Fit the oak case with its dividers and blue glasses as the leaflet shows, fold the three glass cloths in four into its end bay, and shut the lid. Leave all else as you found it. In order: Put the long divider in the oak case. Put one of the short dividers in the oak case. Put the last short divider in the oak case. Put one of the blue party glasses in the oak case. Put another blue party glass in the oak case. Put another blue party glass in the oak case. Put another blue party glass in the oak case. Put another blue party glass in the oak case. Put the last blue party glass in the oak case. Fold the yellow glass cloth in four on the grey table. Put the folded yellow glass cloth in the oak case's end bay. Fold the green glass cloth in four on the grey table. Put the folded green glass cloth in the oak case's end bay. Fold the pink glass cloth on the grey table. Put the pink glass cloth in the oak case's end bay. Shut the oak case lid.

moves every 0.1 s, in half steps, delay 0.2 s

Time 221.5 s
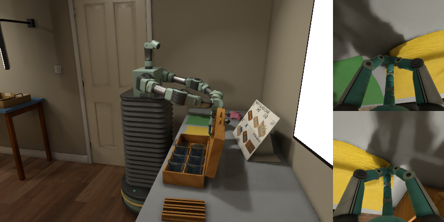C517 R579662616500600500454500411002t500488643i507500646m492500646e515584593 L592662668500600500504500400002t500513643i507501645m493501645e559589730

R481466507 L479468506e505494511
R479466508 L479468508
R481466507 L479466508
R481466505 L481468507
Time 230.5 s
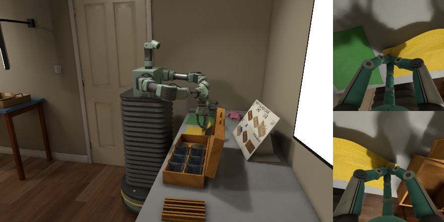C517 R558644622510599497453502412002t500488643i507500646m493500646e498574580 L571644674510599498504497400002t500513643i507501645m493501645e565579746

R446512515499500490500 L446512515497500490500
R446514515499500490500 L447514517499500490500
R448514515497500490500 L449516517499500490500
R449516517497500490500 L451518516499500490500
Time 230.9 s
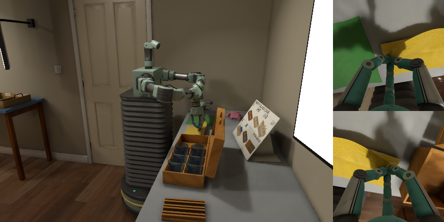C517 R552645624515599497453504412002t500488643i507500646m493500646e493575578 L564645676515599496504496400002t500513643i507501646m493501645e566579747

R452520516497500490500 L452520514498500492500
R454524515498500492500 L454524513498500492500
R458530514498500494500 L458530512498500494500
R458534514498500494500 L460534511498500494500
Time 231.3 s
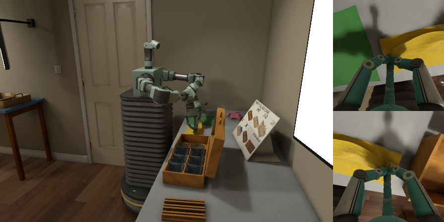C517 R543649626521598495454505411002t500488643i507500646m493500646e487578576 L556649678520598496503495400002t500513643i507501646m493501645e565582747

R460534511 L460536513498500494500
R460536511498500494500 L460534513
R463532510 L464530512499500496500
R468528511499500496500 L468528511499500496500
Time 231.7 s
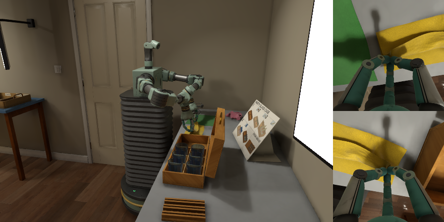C517 R538654627523597494454506411002t500488643i507500646m493500646e485581575 L551654679523597495503494400002t500513643i507501646m493501645e565585746

R476520509 L475522507e498508492
R483514507499500498500 L483514507e497500490
L491506505e500492494
Le499498496
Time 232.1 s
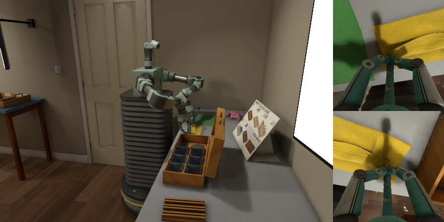C517 R533659629525597494454506411002t500488643i507500646m493500646e483585575 L546659681525597494503493400002t500513643i507501646m493501645e564588744

R497498503
hold
hold
hold
L498498501
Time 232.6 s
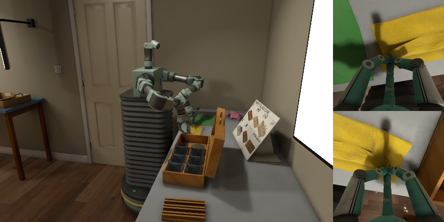C517 R532660629525597494454506411002t500488643i507500646m493500646e483585575 L546660681525597495503494400002t500513643i507501646m493501645e564587744

L500498500
hold
hold
L499498502
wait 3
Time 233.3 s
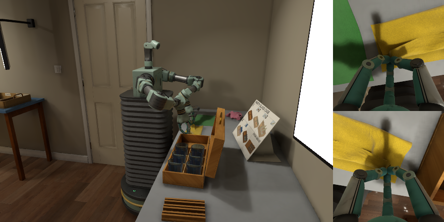C517 R532660629525597494454506411002t500488643i507500646m493500646e483585575 L546660681525597495503494400002t500513643i507501646m493501645e564587744

hold
hold
hold
hold
L499498502499500498500
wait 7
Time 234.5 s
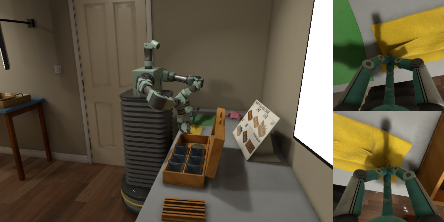C517 R532660629525597494454506411002t500488643i507500646m493500646e483585575 L546660681526596494503493400002t500513643i507501646m493501645e564587744

hold
hold
hold
hold
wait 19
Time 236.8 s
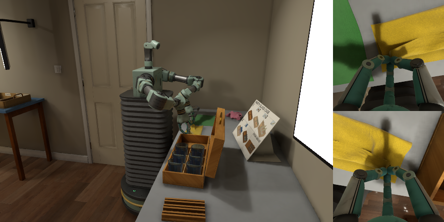C517 R532660629525597494454506411002t500488643i507500646m493500646e483585575 L546660681526596494503493400002t500513643i507501646m493501645e564587744

hold
hold
hold
hold
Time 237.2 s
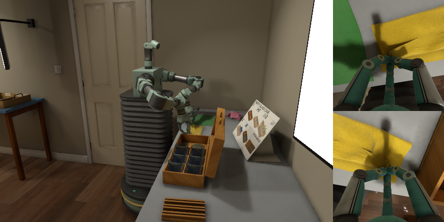C517 R532660629525597494454506411002t500488643i507500646m493500646e483585575 L546660681526596494503493400002t500513643i507501646m493501645e564587744

hold
hold
hold
hold
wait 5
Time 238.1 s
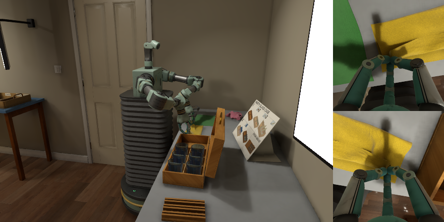C517 R532660629525597494454506411002t500488643i507500646m493500646e483585575 L546660681526596494503493400002t500513643i507501646m493501645e564587744

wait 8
R501496502499500498500
R502496501 L501496502
R506492500 L502496501
R512490497499500498500 L504494501499500498500
R515488496499500496500 L506494500499500496500
R520486496 L508492500
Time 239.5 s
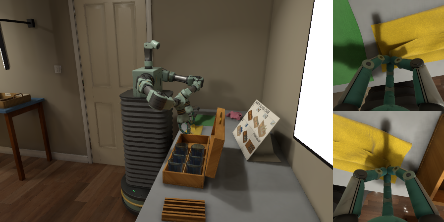C517 R533659629526596494454506411002t500488643i507500646m493500646e483585574 L546660681526596494503493400002t500513643i507501646m493501645e564587744

R520486496499500496500 L508492500499500496500
R522484496501500496500 L510492499498500494500
R521486494501500496500 L510494499
R519486495498500494500 L508496500498500494500
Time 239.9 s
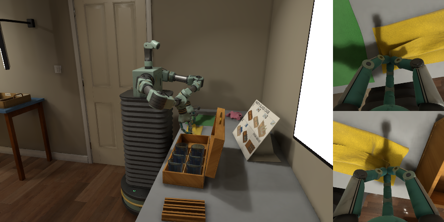C517 R536658628528596493454507411002t500488643i507500646m493500646e483584575 L548659680527596494503493400002t500513643i507501646m493501645e564586744

R515490496 L504498501
R510496497499498496500 L501500504
R500504500 L497504505499500498500
R492510502 L493506506e498498494
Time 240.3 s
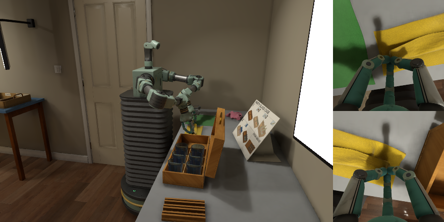C517 R540656627530595493454508411002t500488643i507500646m493500646e484584575 L549659680530595493503492400002t500513643i507501646m493501645e564586744

R487514504 L491508505e500490494
R483516505 L491508505e500488492
R483518505 L491506505
R485516504 L493506504
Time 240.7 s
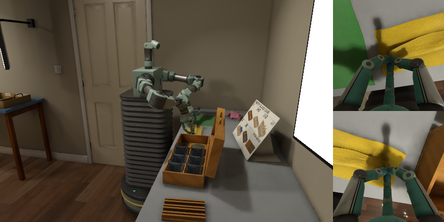C517 R539658626530595494455508411002t500488643i507500646m493500646e483585574 L549660680531595493503492400002t500513643i507501646m493501645e564585743

R489512505 L493502504
R491508505
L497500503
hold
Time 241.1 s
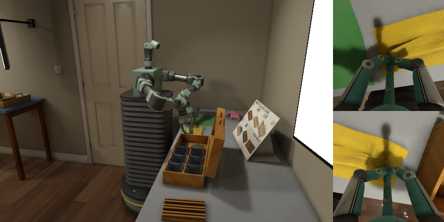C517 R537661627530595494455508411002t500488643i507500646m493500646e482586574 L548661681531595493503492400002t500513643i507501646m493501645e564584742

hold
hold
hold
hold
hold
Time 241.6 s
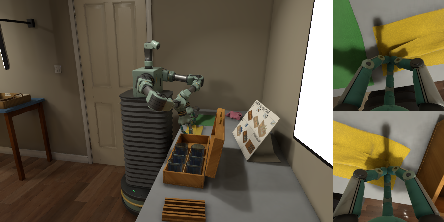C517 R537661627530595494455508411002t500488643i507500646m493500646e482587574 L548661681530595493503492400002t500513643i507501646m493501645e564585742

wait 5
R498496501t500518489i468486472m532485472 L499496502t500482489i468514472m532514472
R498494501498502501500t500508495i481493485m519493485 L499494502t500492495i481506485m519506486
Rt500492502i505507498m495506498 Lt500508501i505493498m495492498
Rt500482504i519515501m482514501 Lt500517503i518485501m481484501
Rt500480504i521516501m479515501 Lt500520505i520484502m478483502
Rt500487502 Lt500513503i518487502
Rt500496501i507505501m493505501 Lt500504501i508495501m492495501
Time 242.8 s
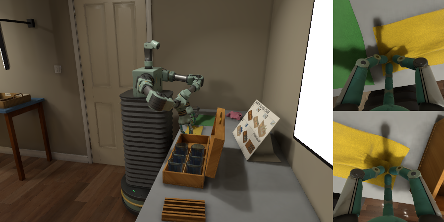C517 R537661627530595493454508411032t500473646i520511646m480511646e482586574 L548661681530595493503492400032t500527646i519489646m480489645e564584742

Li502499500m499499500
Rt500501500 Lt500499500i499501500
Ri499499500
hold
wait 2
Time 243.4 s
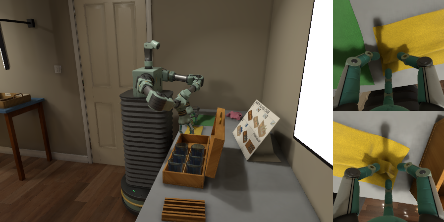C517 R537661627530595493454508411045t500470647i527515647m473516647e482586574 L548661681530595493503492400045t500531647i526485646m473484646e564584742

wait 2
R499494502t500505500i496498500m505497500 L499494502499500502500t500495500i496502500m503502500
R499490502501500502500 L501490502
R501484502503502503500t500505500i496498500m505497500 L501482502500498506500t500495500i496502500m503502500
R503478503504504507500t500505500i496497500m505497500 L502476499500496508500t500495500i496503500m503502500
R504472501505506509500t500501500i499499500m501499500 L506470500501494512500i496503500m503502500
R508466500503506512500t500507498i491495497m510494496 L510466499502492514500i497502500m503502500
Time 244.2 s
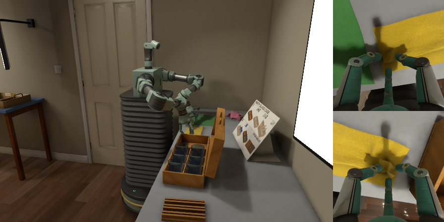C517 R537659627529596494454508412034t500476647i522513647m479512647e482585574 L548659681528596493504492400036t500525647i522487646m477486646e564584743

R514466498504508513500t500501500i498499500m501499500 L520466498501490516500m504502500
R522470496505512517500t500505498i493496497m507496497 L530472496501488518500t500496499i496502499m504502499
R533478491507516519500t500498501i502501501m497502501 L543480492502484520500t500499500i499500500m502501500
R542486488508518521500 L553490489502482520500
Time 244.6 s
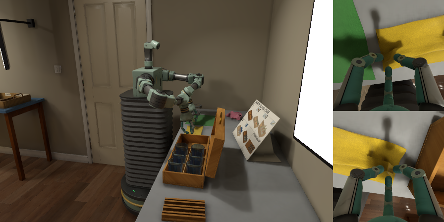C517 R538655626523597495450507414024t500479646i518510646m484509646e484583574 L550655680521598495508493401029t500522647i519489646m480488646e565582745

R551494483508520521500m496502502 L561496489502478522500
R555498482507522523500 L565500488502478520500t500501500
R553498483506522521500 L561500489502480520500t500501500i501500500
R546498485505518517500 L553500489501484516500
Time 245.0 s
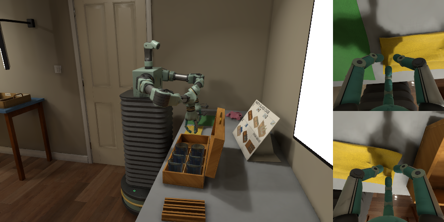C517 R546654624510600498440504420028t500478646i519511646m481511647e490581577 L559654678509600498520497402027t500521647i518489646m481489646e565582747

R533498491503514512500 L540500493501488512500
R521498494502510508500 L526498497500490508500
L514498498
hold
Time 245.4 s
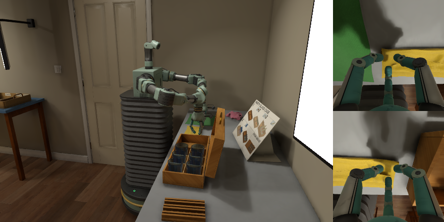C517 R552654621501600500433500426028t500478647i519511646m481511647e496581580 L566654676501600500528500404028t500522647i519489646m481489646e565583746

L501498502
R501498502
hold
hold
hold
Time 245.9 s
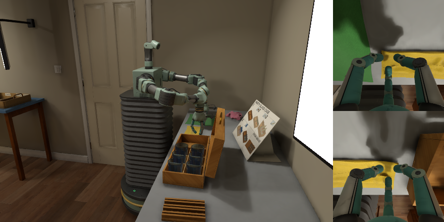C517 R553654621500600500432500427028t500478647i519511646m481511647e497581580 L567654676500600500530500405028t500522647i519489646m481489646e565584746

R497502503 L499504502
R497510503 L497512503
R496524501 L497526503
R496536501 L495536504
R496544501 L495544504
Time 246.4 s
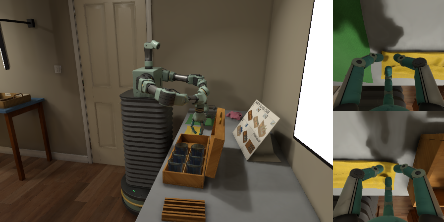C517 R553655621500600500432500427028t500478647i519511646m481511647e497582580 L567655676500600500530500405028t500522647i519489646m481489646e565584746

R497546503 L494544502
R497538503 L496538501
R497528503 L497528503
R497516503 L497518503
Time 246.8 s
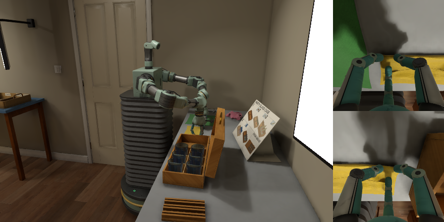C517 R552663621500600500432500427028t500478647i519511646m481511647e497586581 L567663676500600500530500405028t500522647i519489646m481489646e564589746

R497510503 L497510503
hold
hold
Li501499501m499500501
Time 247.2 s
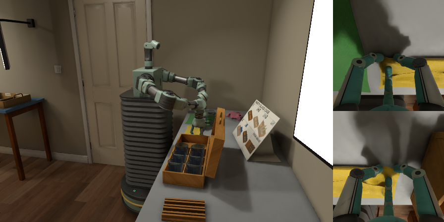C517 R552665621500600500432500427028t500478647i519511646m482511646e497587581 L566665676500600500530500404027t500522647i519490646m482489646e564591745

Lm499499501
hold
Li501498502
Rm498501501 Lm498499502
hold
Rt500505500i497498500m503498500 Lt500495500i496502501m503502501
Li496502500m504502500
Rt500505500i496498500 Lt500495500i495503500m505503500
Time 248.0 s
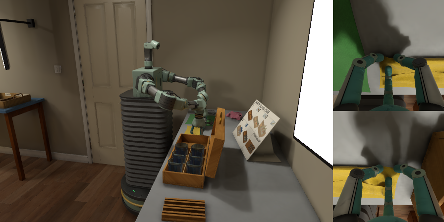C517 R552665621500600500432500427027t500479647i519511646m482511646e497587581 L566665676500600500530500404026t500521647i518490647m482489647e564591745

R500502500500500500500t500505500i496498501m503498501 Lt500494500i495502500m505503500
Rt500505500m503498501 Lt500495500i496502500
Rt500505500i496498500 Lt500494500i495502500m499500500
Rt500506499i494497499m504497500 L501504502t500494500i495502500
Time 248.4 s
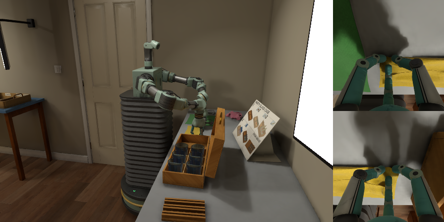C517 R552665621500600500432500427019t500483647i516509647m485509646e497587581 L566665676500600500530500404015t500515647i513493647m486492647e564591745

Rt500506499i494497499m504498500 Lt500494500i495502500m498499500
Rt500506500i495497500m500501500 Lt500494499i495502500
Rt500505500i495497500m499501500 Lt500493499i495503500
Rt500506500i494497499 Lt500492496i492505495m508505496
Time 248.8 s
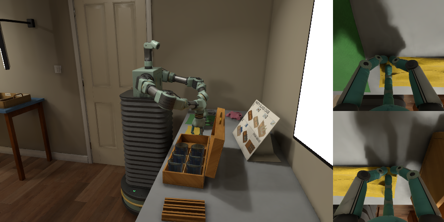C517 R552665621500600500432500427010t500489647i511506647m487507647e497587581 L567665676500600499530499404009t500509648i509495647m485491647e564591745

Rt500500499i493496499 Lt500482489i479513484m522513487
Ri493496499 Lt500473481i469519472m533519476
Rt500503499i496498498 Lt500473481i471518472m530518476
Rt500515493i485492489m515492492 Lt500474481
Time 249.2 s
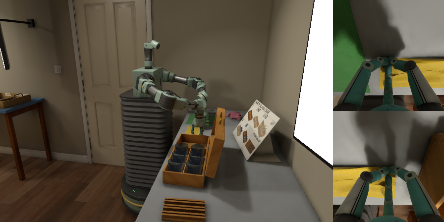C517 R553665621500600500432500427008t500491647i508505648m485508647e497587581 L567665676500600499530499404000t500505646i503496644m491494644e564591745

Rt500525486i473485477m527485482
Rt500528480i467482468m533482473
Rt500525481i468482469m529484476
R496502501m525487479
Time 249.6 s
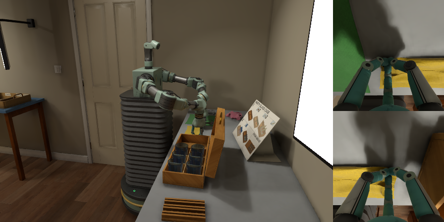C517 R552665621500600500432500427000t500497645i506503646m492503643e497587581 L567665676500600499530499404000t500505646i503496644m493494643e564591745

Ri468481469
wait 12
R496500501 L497498503
R494498502 L497496503
R494492502 L495490504
R493486504 L494484502502500499500m525516478
R493478504 L492476502
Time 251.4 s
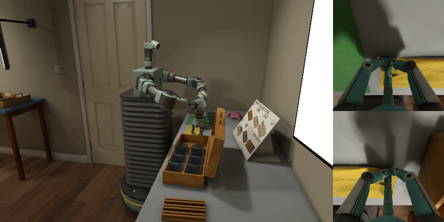C517 R552665621500600500432500427000t500497645i505504646m493503642e497587581 L566665676500600500530500404000t500505646i503496644m493495643e564591745

R493472506 L492472502
R493470504 L492472502
R493472504 L494474502
R495478504 L494478502
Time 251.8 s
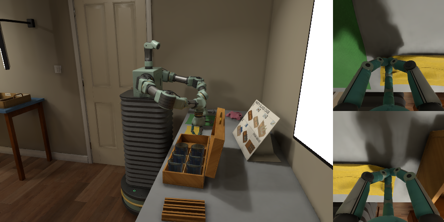C517 R551662621500600500432500427000t500497645i505505646m493503643e497586581 L566662676500600500529500404000t500505646i503496644m493497643e564589745

R497484503 L496484501
hold
R497494503
hold
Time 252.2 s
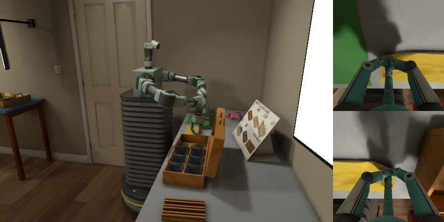C517 R551659622500600500432500427000t500497645i505505646m493503643e496584580 L565659676500600500530500404000t500505646i503496644m493497643e564587745

hold
hold
hold
hold
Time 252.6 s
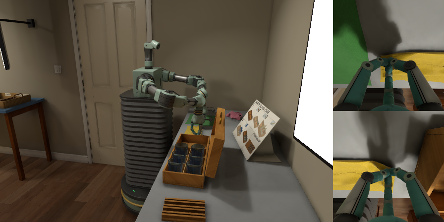C517 R551659622500600500432500427000t500497645i505505646m493503643e496584580 L565659676500600500530500404000t500505646i503496644m493497643e564586745

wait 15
Rt500523483i470481471m524487480 Lt500476482i473518474m524513479
R500498506t500509491i483488484m513494490 L496496501t500490491i486511487m513506490
R498496509500498500500t500487500i506502497m494505501 L493496498t500512499i509498499m494495500
R499496513t500479501i520510500m482512504 L493496496t500520501i522490502m482488504
R497496513t500481502i522512502m480514505 L490498494t500519502i523488503m481487505
R497496513t500483502i517509503m485509504 L492498494t500516502i517491503
R497498513t500491501m494504501 L493498496m494496501
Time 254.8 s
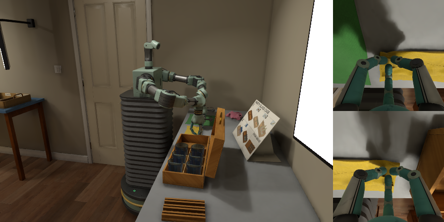C517 R551659623500600500433500426028t500479646i519511645m480511645e497584581 L564659675500600500530500404028t500522646i519489646m480489645e564586744

L493498498m498499500
hold
hold
hold
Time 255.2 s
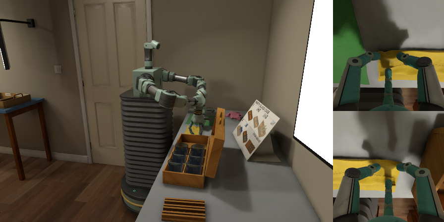C517 R551659624500600500433500426044t500470647i526515646m474515646e497584581 L564659674500600500530500404043t500530647i526485647m474485647e564587744

L499496502
hold
R499496502
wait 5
R501500502 L499502502
R503504503 L498506501
R505512503 L496514501499500502500
R507516502500502500500 L496518499
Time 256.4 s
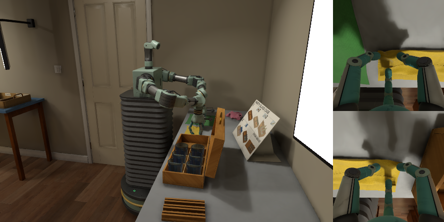C517 R551659624500600500433500426044t500470647i526515646m474515646e497584581 L563659674500600500530500404044t500530647i526485647m474485647e564587744

R509522502 L496522501
R509522502 L498524501
R505520503 L498522501
R501516502 L498518501
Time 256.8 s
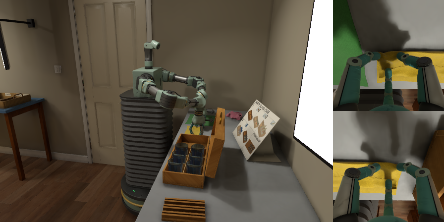C517 R552662624500600500432500427044t500470647i526515646m474515646e498586582 L563662674499600500530500404044t500530647i526485647m474485646e564589743

R499512502 L498510501
L497506503
L497504503
hold
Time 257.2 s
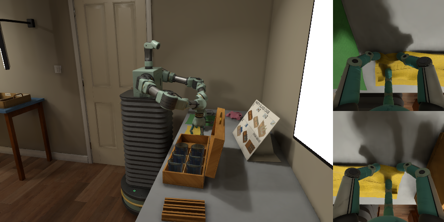C517 R553665624500600500432500427044t500470647i526515646m474515646e499588582 L563665674499600500530500404044t500530647i526485646m474485646e563591743

Rm499499501 Li500499501
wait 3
Rt500505500i496498500m503497500 Lt500495500i496502500m504502500
hold
Rt500505500i496498500m504497500 Lt500495500
